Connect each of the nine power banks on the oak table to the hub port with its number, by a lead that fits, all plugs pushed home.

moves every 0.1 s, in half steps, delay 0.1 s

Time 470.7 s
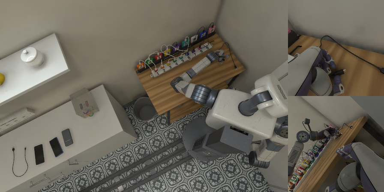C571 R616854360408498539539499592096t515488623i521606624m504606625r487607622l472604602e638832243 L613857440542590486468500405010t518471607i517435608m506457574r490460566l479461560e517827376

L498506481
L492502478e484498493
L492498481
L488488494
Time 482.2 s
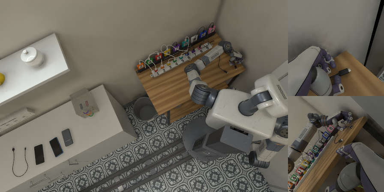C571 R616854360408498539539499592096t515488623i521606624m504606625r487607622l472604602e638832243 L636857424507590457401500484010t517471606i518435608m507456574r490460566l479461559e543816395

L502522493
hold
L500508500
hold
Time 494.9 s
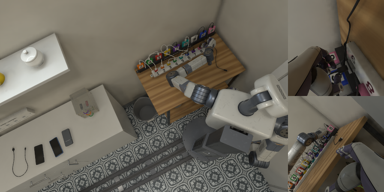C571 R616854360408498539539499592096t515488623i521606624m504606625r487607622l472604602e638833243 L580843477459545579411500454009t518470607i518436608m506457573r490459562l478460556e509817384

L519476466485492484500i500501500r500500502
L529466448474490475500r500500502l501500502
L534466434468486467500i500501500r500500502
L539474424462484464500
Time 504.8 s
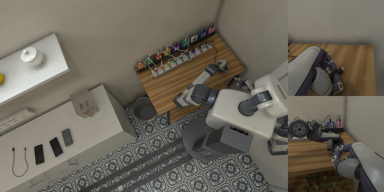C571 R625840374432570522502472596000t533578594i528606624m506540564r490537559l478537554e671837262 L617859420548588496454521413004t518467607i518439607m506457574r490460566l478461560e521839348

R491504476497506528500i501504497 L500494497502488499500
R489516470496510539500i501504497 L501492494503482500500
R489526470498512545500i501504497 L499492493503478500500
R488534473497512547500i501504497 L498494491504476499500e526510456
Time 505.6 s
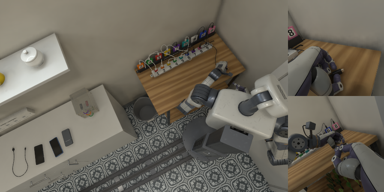C571 R620847365409529530527484595000t533578594i528606624m506540564r490537559l478537554e667832247 L617857418548587510477524406004t518467607i518439607m506457574r490460566l478461560e528842336

R487536477495512545500i501504497
R486532480497512541500i501504497 L499502498
R487524485498508533500i500504497
R492514491500504518500i500504497
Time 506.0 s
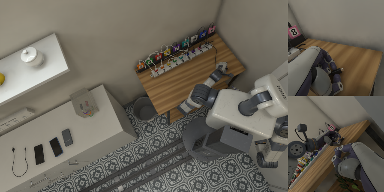C571 R617853361407505537537494593000t533578594i528606624m506540564r490537559l478537554e650833243 L617857417548587513480525405004t518467607i518439607m506457574r490460566l478461560e528842335

Ri500504497
Ri501503497
hold
Ri501502498
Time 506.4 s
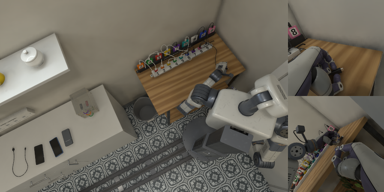C571 R616854360408497539539498592000t533578594i528608623m506540564r490537559l478537554e645832242 L617857417548587513480525405004t518467607i518439607m506457574r490460566l478461560e528842334

Ri500502499 L500502500
L501504502
L501506502
L501506504
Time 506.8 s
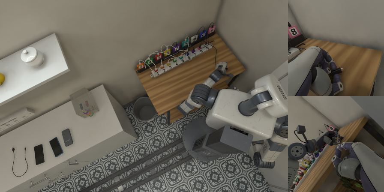C571 R616854360408498538539498592000t533578594i529610621m506540564r490537559l478537554e645832242 L617858417548587513480525405004t518467607i518440607m506457574r490460566l478461560e528842334

L501506507497500500500i500500501
L502506509494500502500
L502508509490500503500i500499502
R501500502 L502508509485500504500
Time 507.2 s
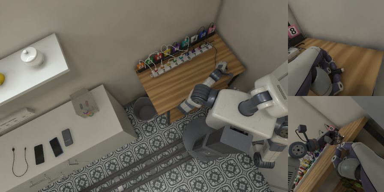C571 R616854360408498538538498592000t533578594i529610621m506540564r490537559l478537554e645832242 L617858419547587511480523405004t518467607i518440607m506457574r490460566l478461560e529842336

L502508509483500504500
L502502509483500504500
L501502504487500503500
Li500500499
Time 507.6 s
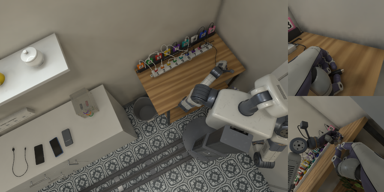C571 R616854360408498538538498592000t533578594i529610621m506540564r490537559l478537554e645833242 L617860420545589501479512403004t518467607i518439609m506457574r490460566l478461560e531842341

hold
L500500500
hold
hold
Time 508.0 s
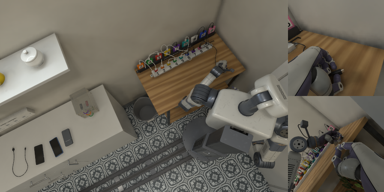C571 R616854360408498538538498592000t533578594i529610621m506540564r490537559l478537554e645833242 L617860420545590500479510403005t518467607i518439608m506457574r490460566l478461560e531842342

L498496501502500499500
L496490501506500498500
L493486495510500497500
L494486489512500498500
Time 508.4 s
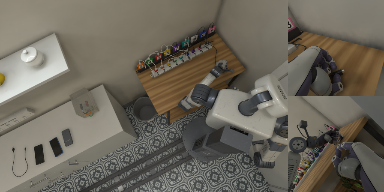C571 R617854360408498538538498592000t533578594i529610621m506540564r490537559l478537554e645833242 L617858420545589502479513403005t518467607i518439608m506457574r490460566l478461560e531842342

L495490481512500498500e482498481
L495496478509500498500e482498478
L496502480e487498477
L497504487e495500481
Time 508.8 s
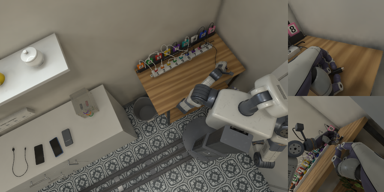C571 R616854360408498538538498592000t533578594i529610621m506540564r490537559l478537554e645833242 L616857417546588508480520404005t518467607i518439608m506457574r490460566l478461560e527842338

L499506493
L499508498
L501506504
L501504507
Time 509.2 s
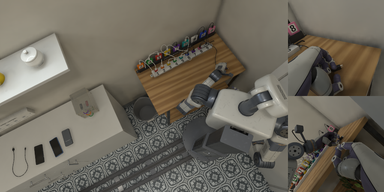C571 R617854360408498538538498592000t533578594i529610621m506540564r490537559l478537554e645832242 L616858416547588508480520404004t518467607i518439607m506457574r490460566l478461560e527842335

L503504510
L502506512
L502508512
L502510509i499500502
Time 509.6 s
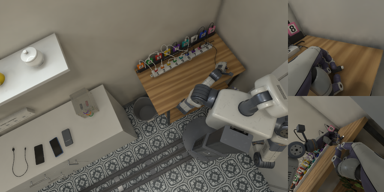C571 R616854360408498538538498592000t533578594i529610621m506540564r490537559l478537554e645832242 L616858418547588509480520404004t518467607i519439607m506457574r490460566l478461560e527842337

L502508506
hold
L501502502
hold
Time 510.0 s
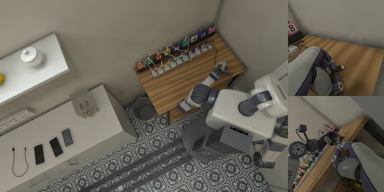C571 R616854360408498538538498592000t533578594i529610621m506540564r490537559l478537554e645832242 L616859419547588508480520404004t518467607i518440608m506457574r490460566l478461560e528842338

hold
hold
Li499499501
hold
R498498501500500497500
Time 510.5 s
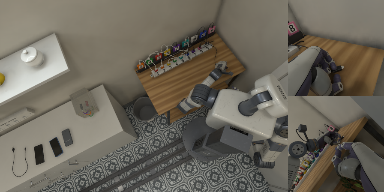C571 R616854360408498538538498592000t533578594i529610621m506540564r490537559l478537554e645832242 L616859419547588508480520404004t518467607i518440608m506457574r490460566l478461560e528842338

R497492505501500492500
R493486511503500485500
R491480518504498473500
R486478524508498462500 Li499498501
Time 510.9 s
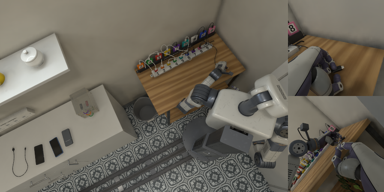C571 R615852362408504538538494592000t533578594i529610621m506540564r490537559l478537554e646832242 L616859419547588508480520404004t518467607i518440608m506457574r490460566l478461560e528842338

R487478531509498451500
R490480539511498444500
R495482545512498439500e540514537
R501486548513498437500e483522540
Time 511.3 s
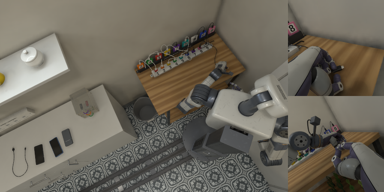C571 R613849368413532538531476592000t533578594i529610621m506540564r490537559l478537554e657834246 L616859419547588508480520404004t518467607i518439608m506457574r490460566l478461560e528842338

R506490555511500434500
R512498560508502431500e453526554
R520502566507502430500e486524565 Li499500500
R525506565505502434500e517520571
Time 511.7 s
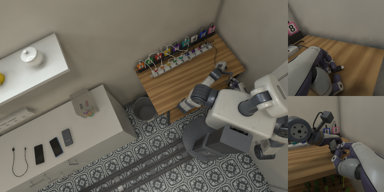C571 R616849379435564541516459590000t533578594i529610621m506540564r490537559l478537554e651838255 L616859419547588508480520404005t518467607i518438608m506457574r490460566l478461560e528842338

R526508564503502441500e527518574
R525512562501502445500e528514575
R524516558498500450500e527510574
R520516553496500457500e527506571
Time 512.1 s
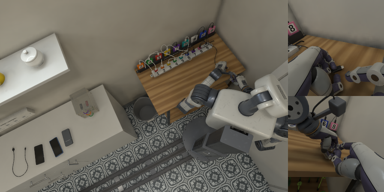C571 R622852392465583543499454589000t533578594i529610621m506540564r490537559l478537554e656842270 L616859419547588508480520404005t518467607i518439608m506457574r490460566l478461560e528842338

R518516547494500464500e528502570 L500502500
R514516543493500469500e533498566 Li500500501
R510518538493498475500e535494562
R508518532492498478500e536492556
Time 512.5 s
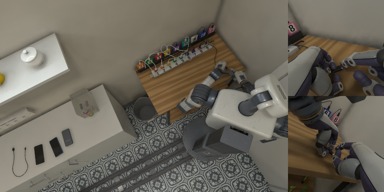C571 R626855401486591539488459591000t533578594i529610621m506540564r490537559l478537554e661843283 L616859419547588508480520404005t518467607i518439608m506457574r490460566l478461560e528842338

R506514526493498482500e529492548
R505508522494498487500e520492538
R503506516496498493500e510494525 Li499500501
R502504509498500494500e504496515
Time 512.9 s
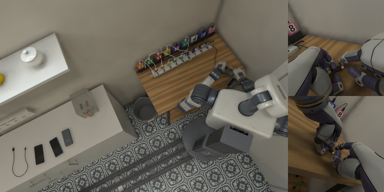C571 R627858406496594535483465592000t533578594i529610621m506540564r490537559l478537554e667841293 L616859419547588508480520404004t518467607i518439608m506457574r490460566l478461560e528842338

Re499500506
hold
hold
Li500501500
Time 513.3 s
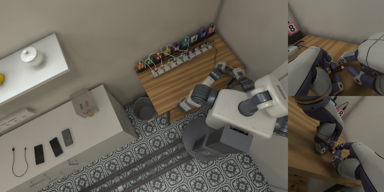C571 R628858406498594534482466592000t533578594i529610621m506540564r490537559l478537554e668841295 L616859419547588508480520404004t518467607i518439608m506457574r490460566l478461560e528842338

hold
R496504501
R493508504
R491510502
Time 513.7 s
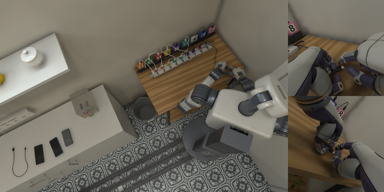C571 R627858406498594534482466592000t533578594i529610621m506540564r490537559l478537554e668841295 L616859419547588508480520404004t518467607i518440608m506457574r490460566l478461560e528842338

R496510501 Li499499501
R497510500
R500510500
R500508500
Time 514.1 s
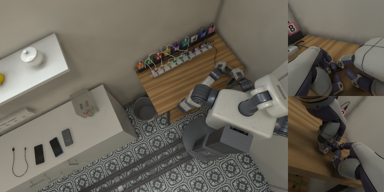C571 R626860407498594534482466592000t533578594i529610621m506540564r490537559l478537554e666841295 L616859419547588508480520404004t518467607i518440608m506457574r490460566l478461560e528842338

hold
hold
Ri500498500 L501500502496502501500t500502500i499497501
L502498506491502502500t500504500i499495500
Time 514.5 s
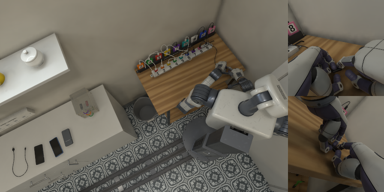C571 R626861407497594534482466592000t533578594i529611621m506540564r490537559l478537554e666841294 L616859419547588508480520404004t518467607i518439608m506457574r490460566l478461560e528842338

Ri500498501 L502498512487502503500i499494500
Ri500498501 L503498516483502504500
Ri500497501 L504502515481502505500i500499500
Ri500497501 L503506513483502504500i500501500
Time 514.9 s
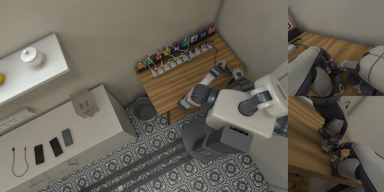C571 R626861407497594534482466592000t533578594i529611621m506540564r490537559l478537554e666841294 L617859420545589499478510403011t518471607i517433608m506457574r490460566l478461560e529842343

L502512509488500502500i500502500
L501510504
L502508499
hold
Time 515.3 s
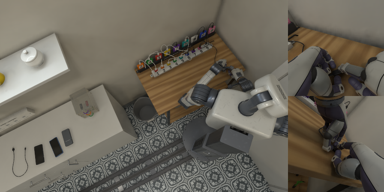C571 R626861407497594534482466592000t533578594i529610621m506540564r490537559l478537554e666841294 L617860422544590493478503403010t518471606i517435608m506457574r490460566l478461560e531841348

L500504500
Ri500497502 L500504500
hold
Lt500496501i501505500
hold
Ri500496501 Li501505499
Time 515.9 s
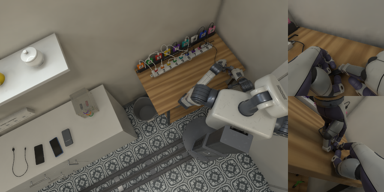C571 R626861406497594535482466592000t533578594i529610622m506540564r490537559l478537554e666841294 L617860421544590493478503403009t518470606i518436608m506457574r490460566l478461560e531841347

Lt499497500i500505500
Li500505500
Ri500498500 Lt499502500i500502500
Lt500499499i501503498r500500499l500500499
Ri500497501 Lt500495497i501506496m500500497r500500497l501500497
Ri500497501 Lt500491496i502508495
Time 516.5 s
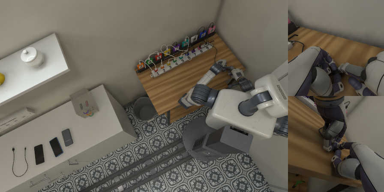C571 R626861407497594534482466592000t533578594i529610621m506540564r490537559l478537554e666841294 L617861422544590493478503403003t519467606i519442608m506457574r490460566l478461559e531842347

Lm500500497r500500497
Lt500490496i502510495m500500497r500500497l501499497
Lm500500497
Lm500500497r500500497
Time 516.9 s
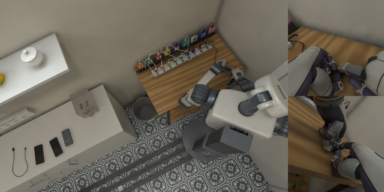C571 R626861407497594534482466592000t533578594i529610621m506540564r490537559l478537554e666841294 L617861421544590493478503403002t519466606i519442608m506457570r490460562l479460556e531842347

Lm500500497r500500497l500500498
R501498502
R503490500 Lm500500497r500499497l500500498
R504486499
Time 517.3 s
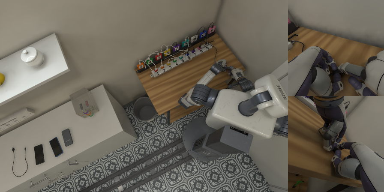C571 R626860407497594534482466592000t533578594i529609621m506540564r490537559l478537554e666841294 L617861421544590493478503403002t519466606i519442608m506457566r490460559l479460553e531842347

R507486499i500499501
R506488495501500504500i500502500 Lm500499498r500499499l500499499
R501488486503500510500
R495486475505502516500
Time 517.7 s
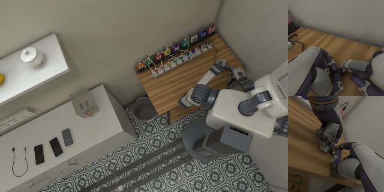C571 R627858406496594535483465592000t533578594i529609622m506540564r490537559l478537554e668841294 L617861422544590493478503403002t519466606i519443608m506456564r490459557l479459552e531842347

R493486469508502519500 Lm500499499r499499499l500499499
R493484467508502522500
R491484464507502525500
R487484459507502531500
